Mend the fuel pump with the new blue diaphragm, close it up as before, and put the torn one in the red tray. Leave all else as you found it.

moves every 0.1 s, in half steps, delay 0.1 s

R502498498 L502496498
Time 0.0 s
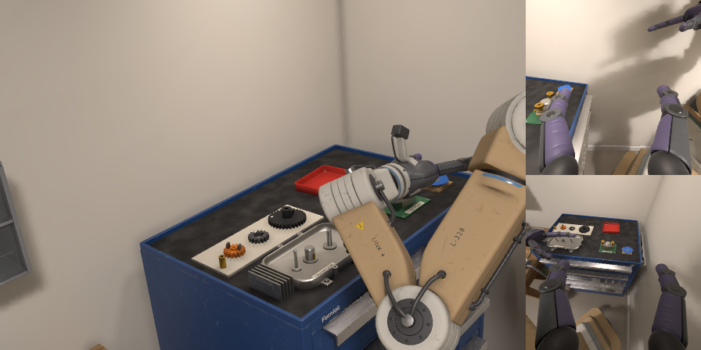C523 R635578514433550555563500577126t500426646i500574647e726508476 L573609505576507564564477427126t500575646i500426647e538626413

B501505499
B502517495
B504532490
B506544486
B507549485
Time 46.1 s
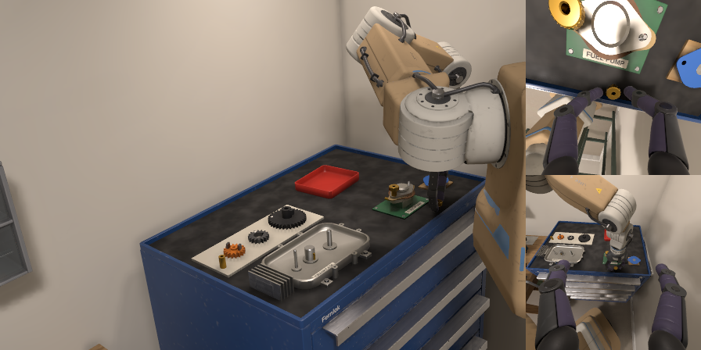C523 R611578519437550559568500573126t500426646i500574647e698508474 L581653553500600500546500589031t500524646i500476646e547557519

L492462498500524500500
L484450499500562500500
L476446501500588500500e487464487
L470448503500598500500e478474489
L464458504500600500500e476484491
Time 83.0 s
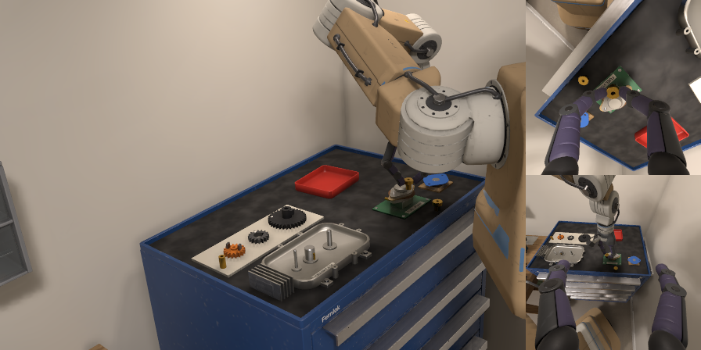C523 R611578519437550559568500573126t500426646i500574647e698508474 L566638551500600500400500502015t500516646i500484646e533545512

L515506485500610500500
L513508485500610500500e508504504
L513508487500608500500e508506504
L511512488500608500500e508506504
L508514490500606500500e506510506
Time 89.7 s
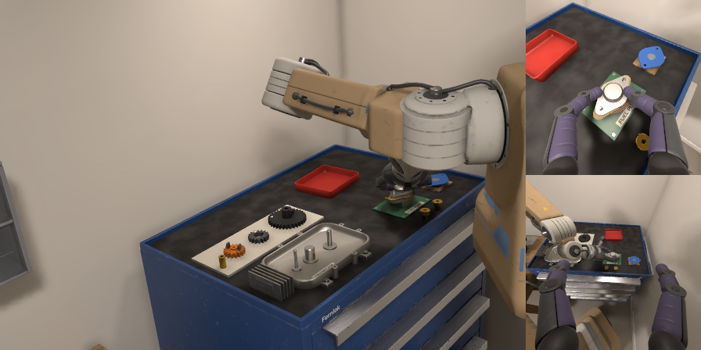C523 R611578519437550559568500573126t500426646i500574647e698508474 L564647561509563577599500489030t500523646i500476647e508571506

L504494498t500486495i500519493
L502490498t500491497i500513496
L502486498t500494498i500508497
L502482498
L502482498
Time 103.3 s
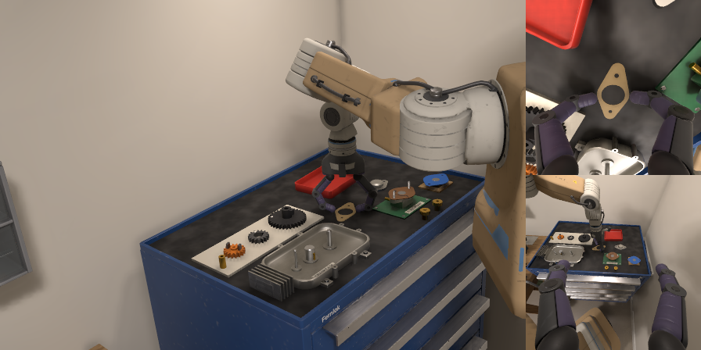C523 R611578519437550559568500573126t500426646i500574647e698508474 L532659560500600500598500481044t500531630i500470630e519565512

L502482496
L502472496
L502464498
L502464496
L502470496
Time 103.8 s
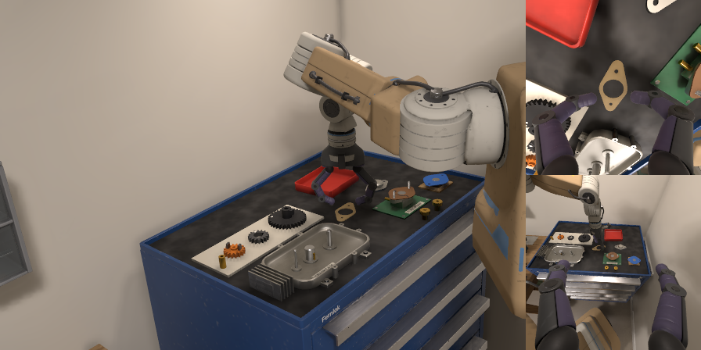C523 R610578519437550559568500573126t500426646i500574647e698508474 L532654560500600500598500481045t500531630i500470630e519563512

L502480496
hold
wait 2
Lt500502502i500498502
Lt500510510i500489511
Lt500524516i500473516
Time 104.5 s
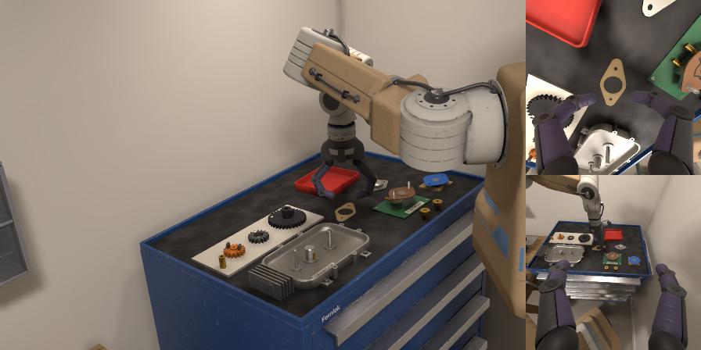C523 R610578519437550559568500573126t500426646i500574647e698508474 L532651560500600500598500481045t500531630i500469630e518560511

Lt500533514i500467514
Lt500529507i500472507
Lt500519501i500481501
Lt500510499
hold
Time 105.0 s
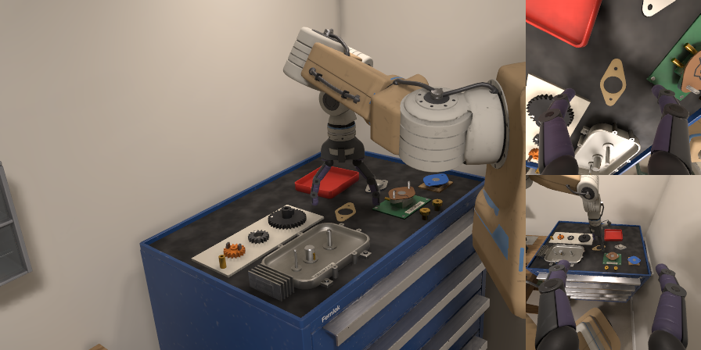C523 R611578519437550559568500573126t500426646i500574647e698508474 L532651560500600500598500481122t500569647i500430647e518560511

hold
L506486496508500498500t500489500i500512500
L514472495518500497500t500488500
L526456493530500493500t500489499i500511499e446474460
L540448494540500492500t500493499i500510499
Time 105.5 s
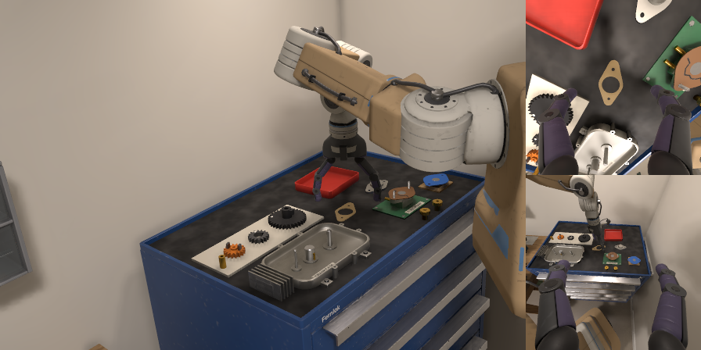C523 R610578519437550559568500573126t500426646i500574647e698508474 L534648560501600509598500481110t500564647i500437647e514559509

L558452495548500490500t500494500i500511500
L572466493553500488500t500494500i500512500
L584482494557502489500t500494500i500512500
L588496496555502488500t500493500i500505500
L582512496553502488500t500493500i500505500
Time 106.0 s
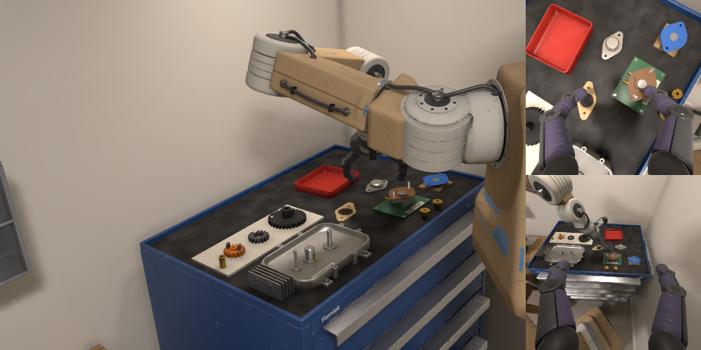C523 R611578519437550559568500573126t500426646i500574647e698508474 L552639561510585552598501480084t500554646i500453646e502558498

L568526495549500488500t500492500
L542532494536500492500t500499500i500509500
L518532495522500495500t500486499i500529495
L506528496t500498500i500499500e490538494
L502524498t500499500e500520498
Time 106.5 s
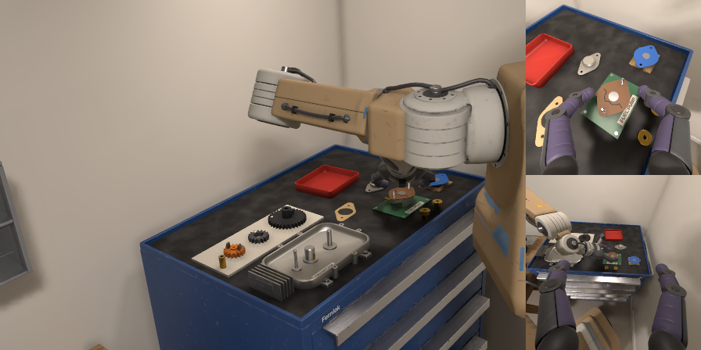C523 R610578519437550559568500573126t500426646i500574647e698508474 L564646561515563576598499481055t500542646i500470645e501573500

L502520498502502502500
L502516498
L500510498
hold
L502498498
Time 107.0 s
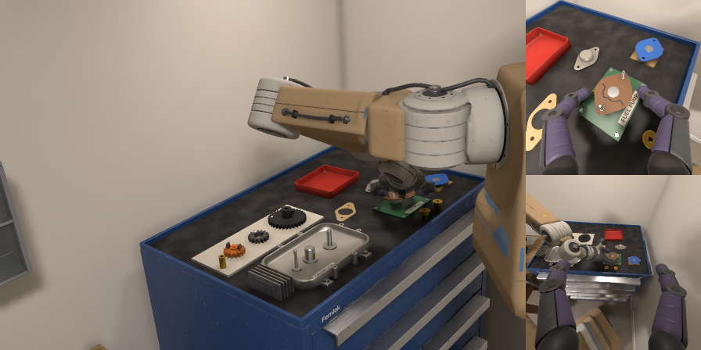C523 R611578519437550559568500573126t500426646i500574647e698508474 L564650561515562577598500480071t500544646i500456646e501577500

hold
Lt500495500i500505500
hold
L504498498t500495500i500505500
Lt500495500i500505500
Lt500495500i500505500
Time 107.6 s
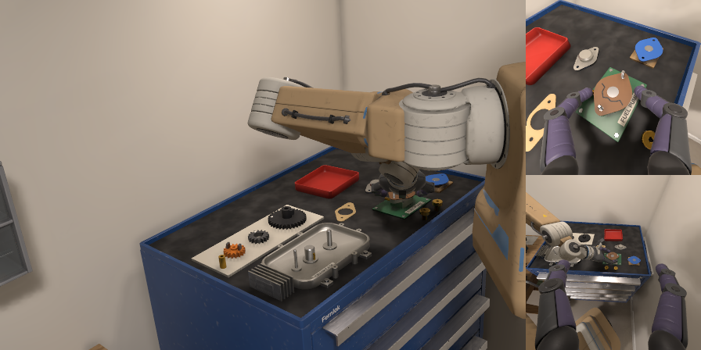C523 R610578519437550559568500573126t500426646i500574647e698508474 L564651561516562577598500480062t500539646i500461646e501577500

Lt500495500i500505500
Lt500495500i500505500
Lt500498500i500502500
L502496498t500498499i500504499
L502490498
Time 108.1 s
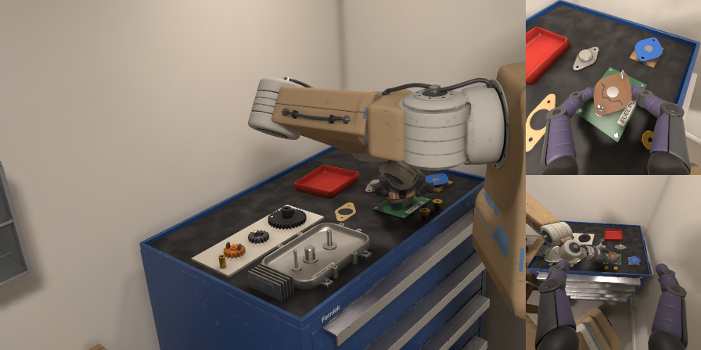C523 R610578519437550559568500573126t500426646i500574647e698508474 L564651561516562577598500480055t500535646i500464647e501577500

L502484498t500497499i500505499
L502482498
L502482498
L500484496
L500484496
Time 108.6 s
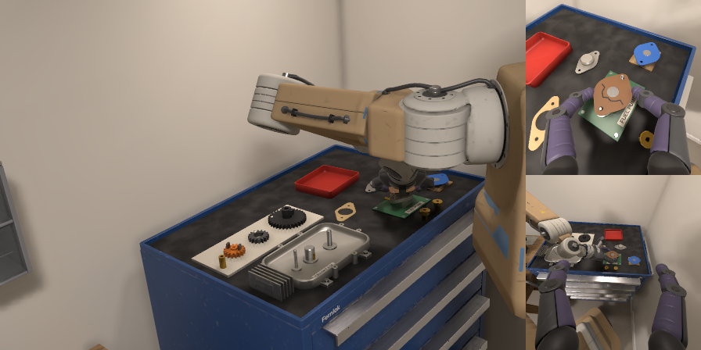C523 R611578519437550559568500573126t500426646i500574647e698508474 L564648561516562577598500480054t500535646i500464646e501575500

L502480498500498500500
L502478498
hold
hold
hold
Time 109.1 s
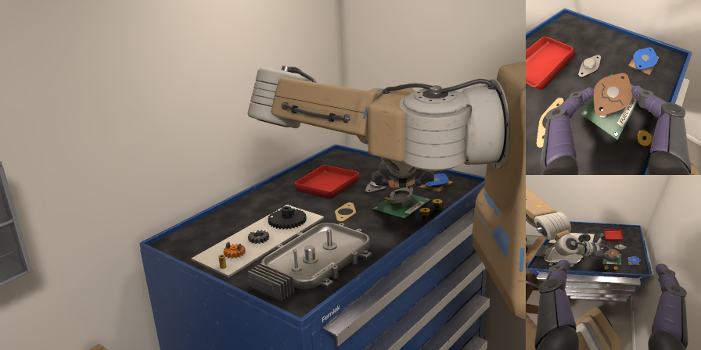C523 R611578519437550559568500573126t500426646i500574647e698508474 L564644561515562577598500481054t500535646i500464646e501572500

L496486504500498500500
L487478511498494500500
L471480529496490500500
L452486544496486500500
L435492557496484502500
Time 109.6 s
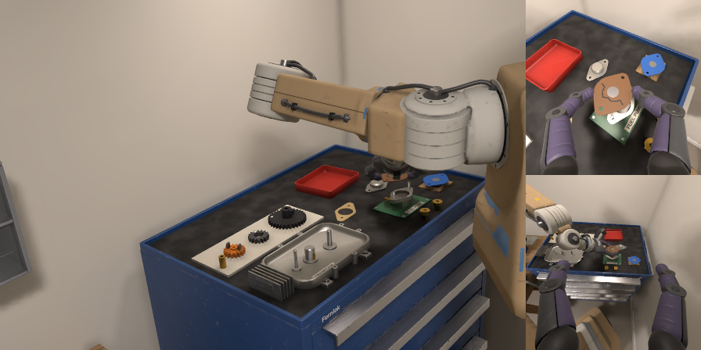C523 R611578519437550559568500573126t500426646i500574647e698508474 L559641565511564576599499486054t500535646i500464646e501570500

L429494565494482502500
L427496569494480500500
L425496569496480500500
L425496567498480502500
L429498563498480502500e519498517
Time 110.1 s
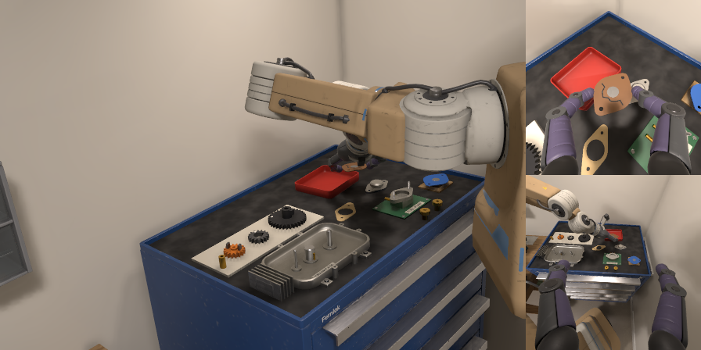C523 R611578519437550559568500573126t500426646i500574647e698508474 L539641583499567574600499503054t500535646i500464646e500569499

L442510551498482502500e523506523
L456520538500484502500e523514523
L473524523502488500500e519514517
L487520511502494500500e511516513
hold
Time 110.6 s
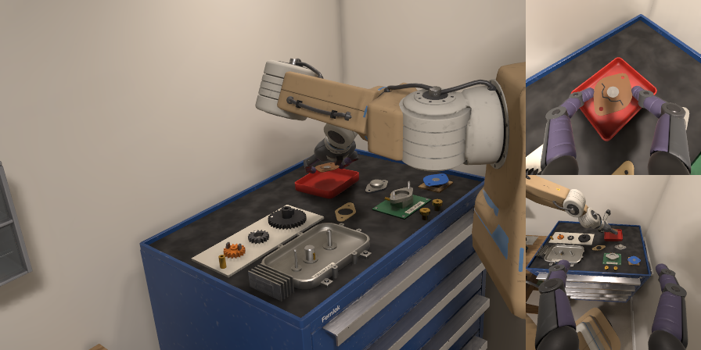C523 R611578519437550559568500573126t500426646i500574647e699508474 L526646595488568572599499516054t500535646i500464646e505570503

L502500498
hold
hold
L502508506
L499518512
L502520510
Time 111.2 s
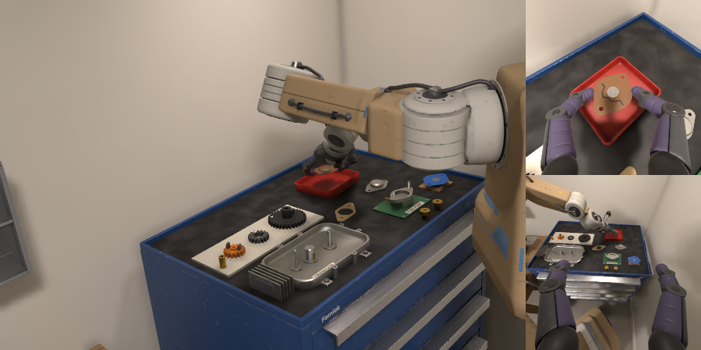C523 R611578519437550559568500573126t500426646i500574647e699508474 L526648596488568572599500517054t500535646i500464646e506572504

L502518504
L502516500
L502512498
L502506496
hold
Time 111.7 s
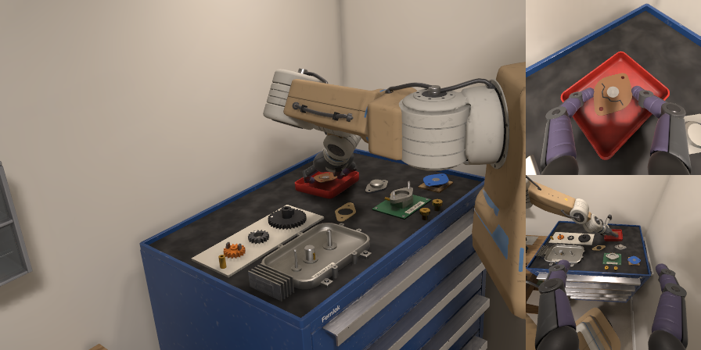C523 R610578519437550559568500573126t500426646i500574647e699508474 L526654598488568572599500517054t500535646i500464646e508576506

hold
L502496498
Lt500498500i500503500
Lt500499500i500501500
Lt500501500i500499500
Lt500503500i500497500
Lt500505500i500495500
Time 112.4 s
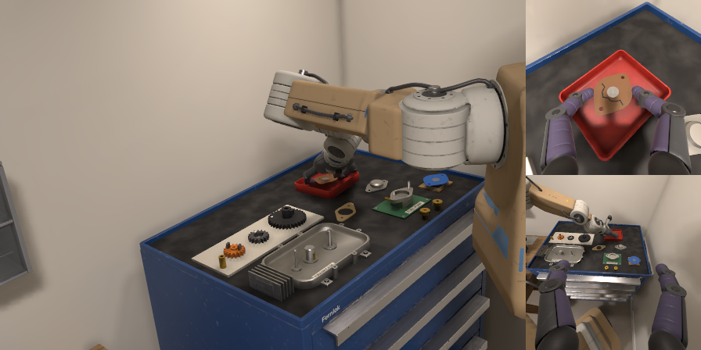C523 R611578519437550559568500573126t500426646i500574647e699508474 L526654598488568572599500517056t500536646i500463646e508576506

Lt500509500i500492500
Lt500507500i500494500
Lt500504500
L502494498
L502482498
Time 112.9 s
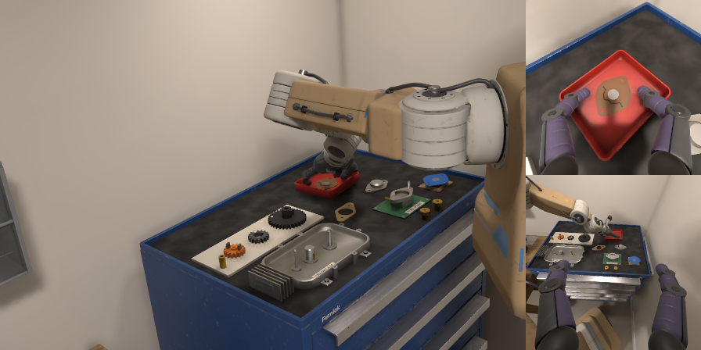C523 R610578519437550559568500573126t500426646i500574647e699508474 L526654598488568572599500517072t500544646i500456646e508576506

L502466496
L506452494
L516446493500504500500
L537444488500508500500
L559448481502512500500
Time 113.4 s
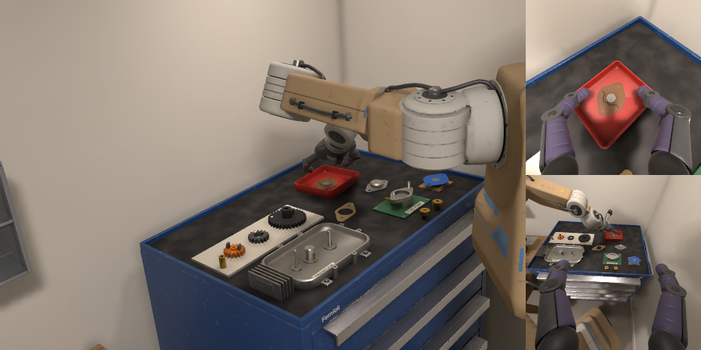C523 R610578519437550559568500573126t500426646i500574647e699508474 L528644597489568573599500515072t500545646i500456646e506571505

L583466474502514500500
L602484469502516500500
L610494467502516500500
L610498467504516500500e541494528
L610498465504516500500e545498530
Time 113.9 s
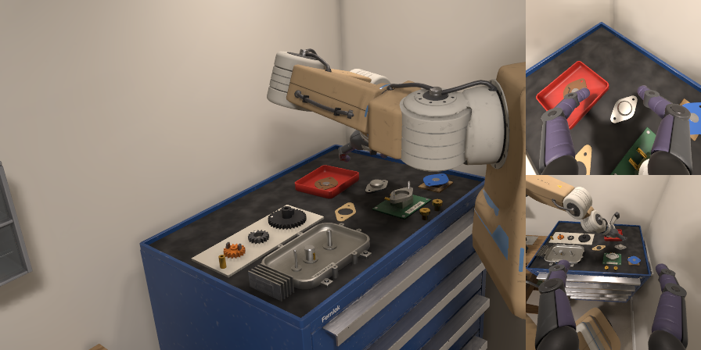C523 R611578519437550559568500573126t500426646i500574647e699508474 L552639590499566575600499501072t500545646i500456646e510568507

L608498467504516500500e547504526
L610500465504516500500e555506528
L606502467506516500500
L587516472506514500500
L567530479504512500500
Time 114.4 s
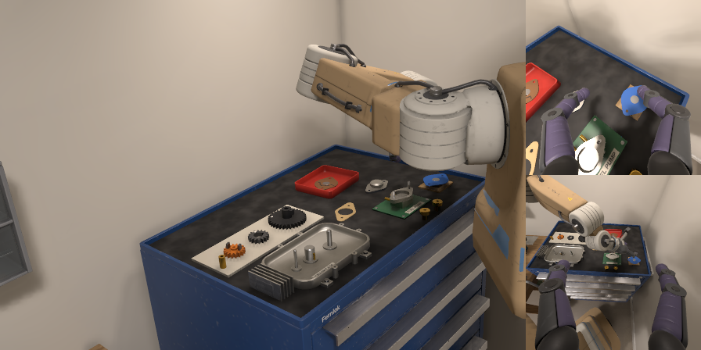C523 R611578519437550559568500573126t500426646i500574647e698508474 L580640582510563577599500487072t500545646i500456646e523568514

L541532486504510500500
L520524491
L508514494502504498500
hold
hold
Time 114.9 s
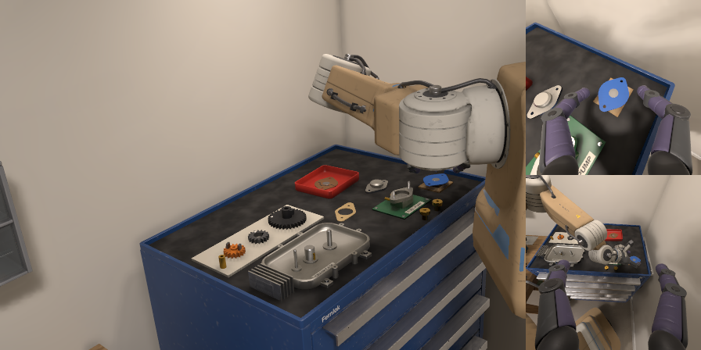C523 R611578519437550559568500573126t500426646i500574647e698508474 L588647580515561578598500481072t500545646i500456646e528573517

hold
hold
L502496498
L502502502
L504514508
L504522510
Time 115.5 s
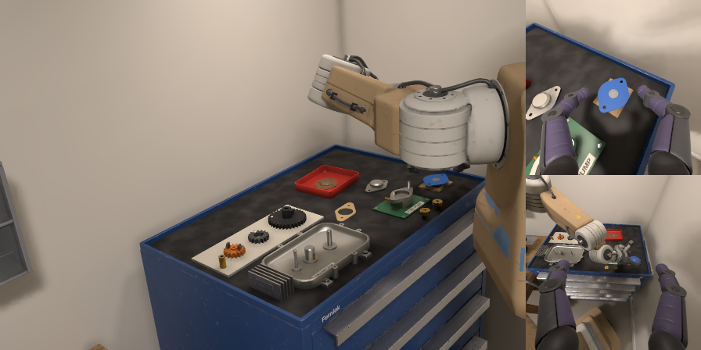C523 R611578519437550559568500573126t500426646i500574647e698508474 L588647580516561578598500481072t500545646i500456646e528574517

L504522510
L504520504
L502516500
L500512498
hold
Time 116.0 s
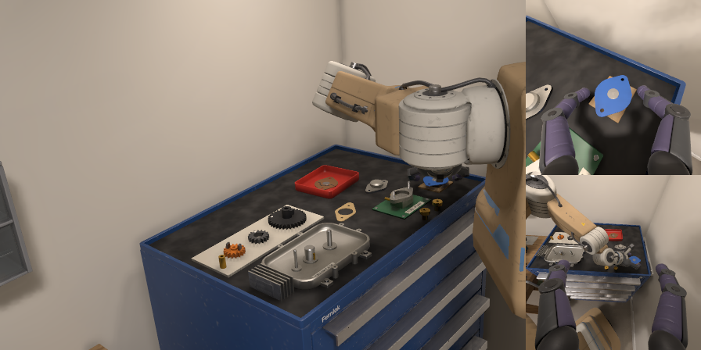C523 R611578519437550559568500573126t500426646i500574647e698508474 L588653583515561578598500481072t500545646i500456646e530577517

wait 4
L500496498
hold
hold
hold
L500496496t500495500i500505500
hold
Lt500495500i500505500
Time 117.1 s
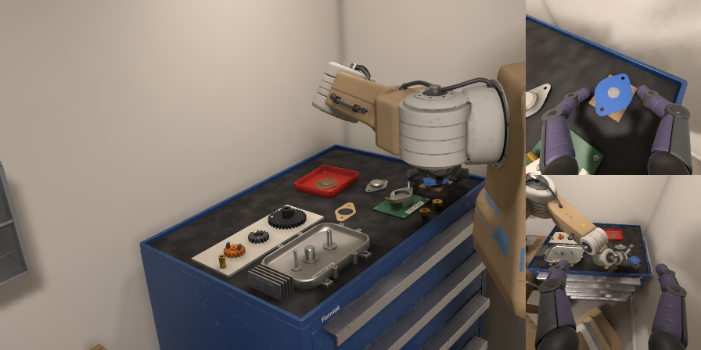C523 R611578519437550559568500573126t500426646i500574647e698508474 L588654582516561578598500481068t500542646i500458646e530578517

Lt500495500i500505500
Lt500495500i500505500
Lt500495500i500505500
Lt500495500i500505500
Lt500499500i500502500
Lt500498500i500504500
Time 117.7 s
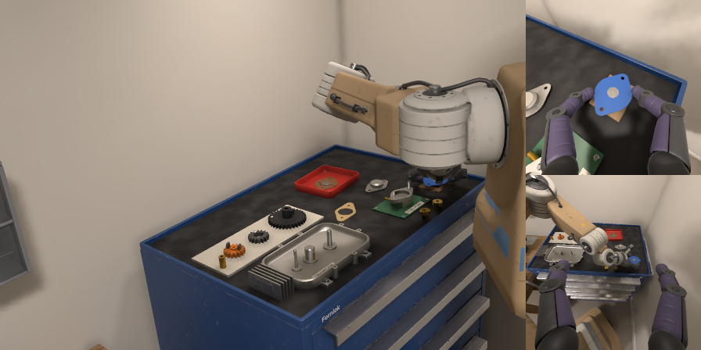C523 R611578519437550559568500573126t500426646i500574647e698508474 L588654582516561578598500481055t500535646i500464647e530578517

Li500505500
L500490496498500502500t500497500
L500474496
L492456492
L481444481
L465446466
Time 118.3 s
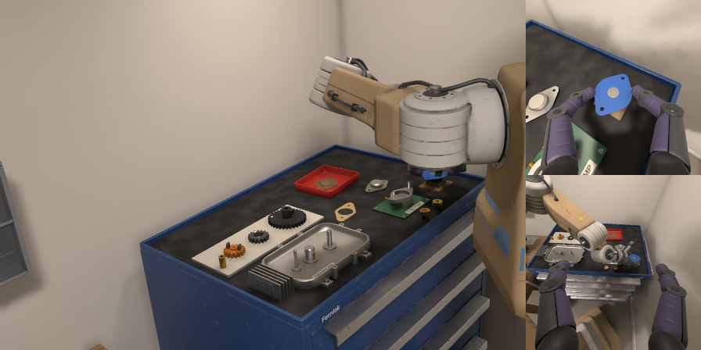C523 R611578519437550559568500573126t500426646i500574647e698508474 L587648581515562577598500480054t500535646i500465647e528575517

L448464454
L438482443
L433494439
L435498441
L438498443
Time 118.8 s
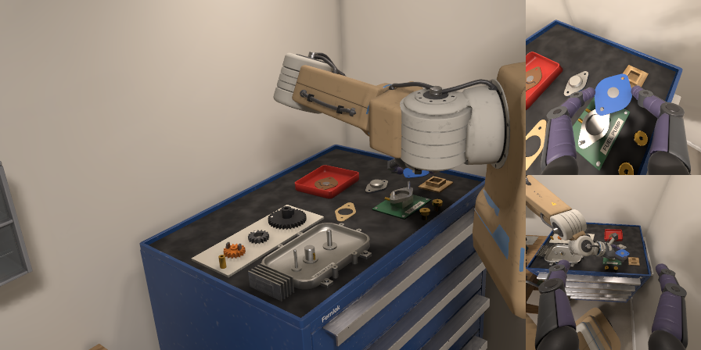C523 R611578519437550559568500573126t500426646i500574647e698508474 L572642568515562577598500480054t500535646i500465647e513570509

L454504456
L477512475
L494514490
hold
hold
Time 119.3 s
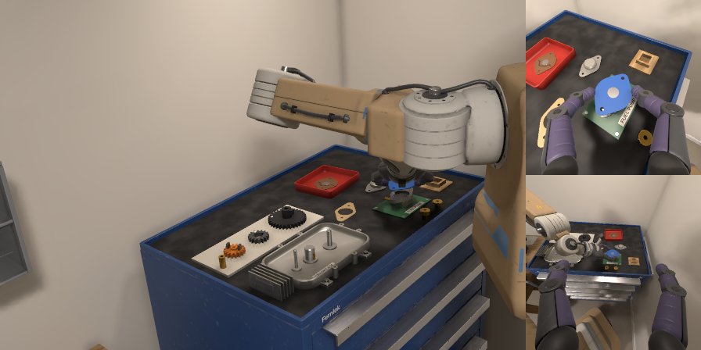C523 R611578519437550559568500573126t500426646i500574647e699508474 L564644561515562577598500481054t500535646i500465647e501572500

hold
hold
L502500498500498500500
L502504498
L502504498502498500500e504500506
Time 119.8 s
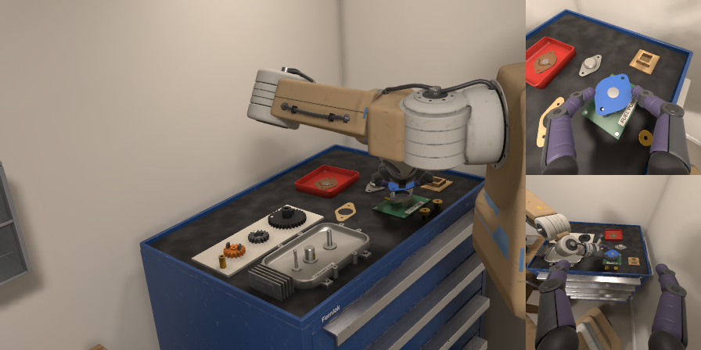C523 R610578519437550559568500573126t500426646i500574647e699508474 L564645561515562577598500481054t500535646i500465647e501573500

L502502496e504498504
L502500498e502502502
L502502496
hold
hold
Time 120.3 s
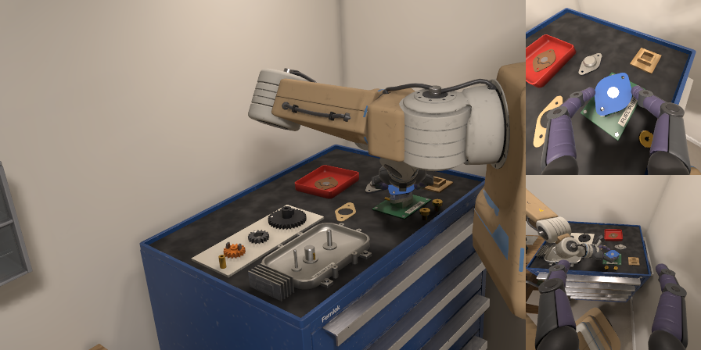C523 R611578519437550559568500573126t500426646i500574647e698508474 L564646561514561578598500482054t500535646i500465647e501573501

hold
L502492498
L502490498
L502490498
L502494498
hold
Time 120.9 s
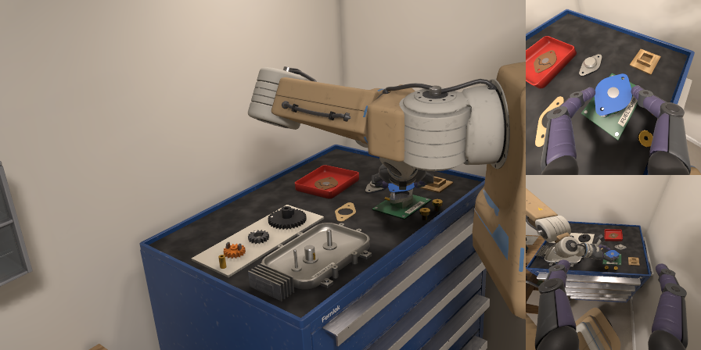C523 R610578519437550559568500573126t500426646i500574647e698508474 L564645561514561578598500482054t500535646i500465647e501573500

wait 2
L504498498
L504500498498498498500
L504502498
L502502498500500500500
hold
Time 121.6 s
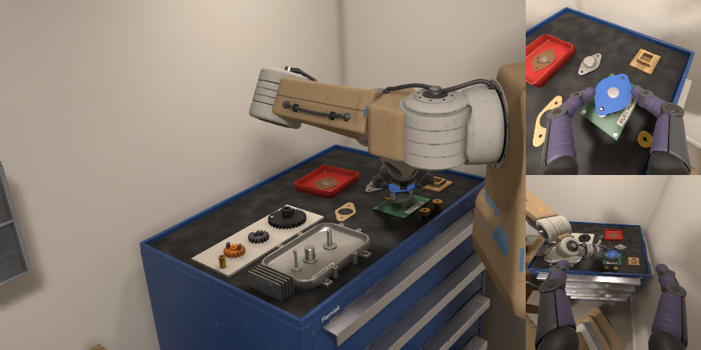C523 R611578519437550559568500573126t500426646i500574647e698508474 L564646561514562577598499483054t500535646i500465647e502573501

hold
hold
L502500498
L502506498
L502510496
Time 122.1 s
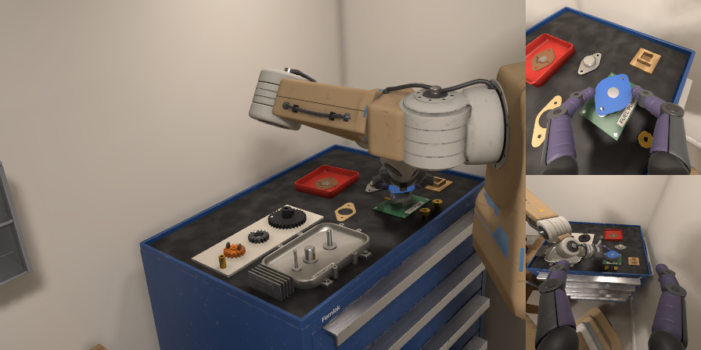C523 R611578519437550559568500573126t500426646i500574647e698508474 L564646561514561578598499482054t500535646i500465647e502573501

L502508496
L502508498
L502508498
hold
hold
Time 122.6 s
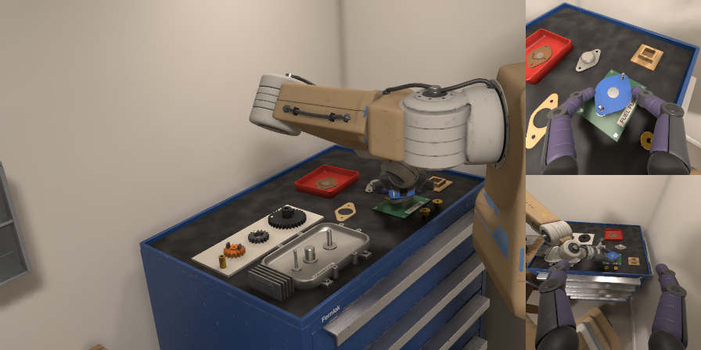C523 R610578519437550559568500573126t500426646i500574647e698508474 L564649561514561578598500483054t500535646i500465647e502576501

hold
Lt500499500i500502500
Lt500501500i500501500
Lt500502500i500498500
Lt500504500i500496500
Lt500509500i500491500
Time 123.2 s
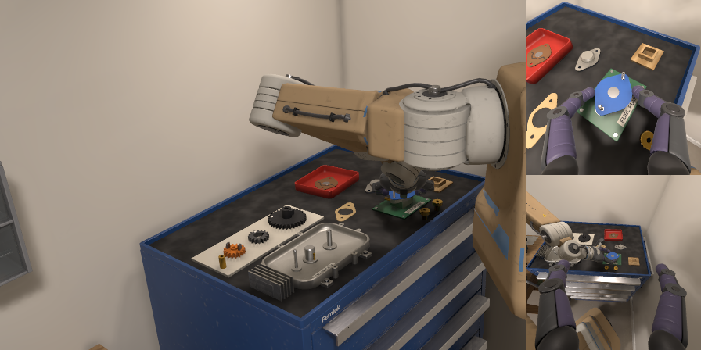C523 R610578519437550559568500573126t500426646i500574647e699508474 L564650561514561578598499482057t500537647i500464647e502576501

hold
Lt500505500i500495500
hold
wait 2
L502488498
L502474498
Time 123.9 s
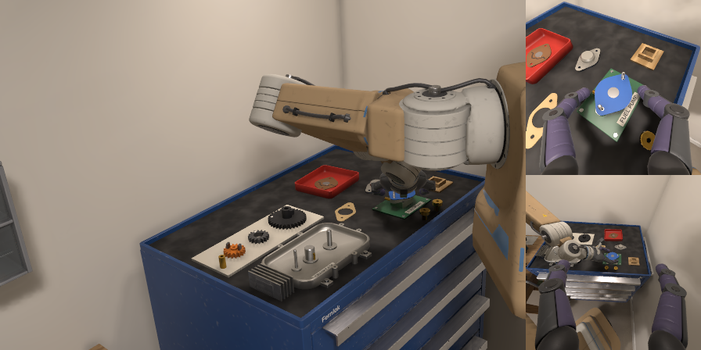C523 R610578519437550559568500573126t500426646i500574647e698508474 L564650561514561578598499482072t500545647i500456647e502576501

L500464498
L500462498
L502470498
hold
L502494498
